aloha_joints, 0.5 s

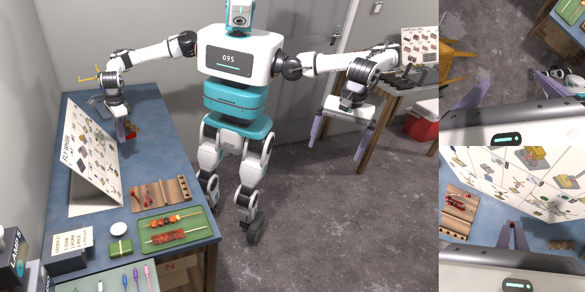R joints 61 57 -58 101 -104 99 66, 460 -320 146, 1 0 -100, -46 -89 -1, 12. L joints 6 109 6 104 111 -97 16, 351 472 325, 0 0 -100, 0 -100 0, 128. Torso joints 395. Base. Camera 1170 453 871, -72 -33 -60, -45 89 5
[0.100, 1.897, 0.106, 1.819, 1.941, -1.685, 0.273, 1.00, 1.063, 0.997, -1.014, 1.770, -1.815, 1.727, 1.158, 0.09, 0.395, 0.000, 0.000, 0.000]

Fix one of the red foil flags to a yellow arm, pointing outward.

[0.101, 1.898, 0.106, 1.820, 1.940, -1.685, 0.273, 1.00, 1.044, 1.354, -0.917, 1.914, -1.619, 1.743, 0.707, 0.07, 0.395, 0.000, 0.000, 0.000]
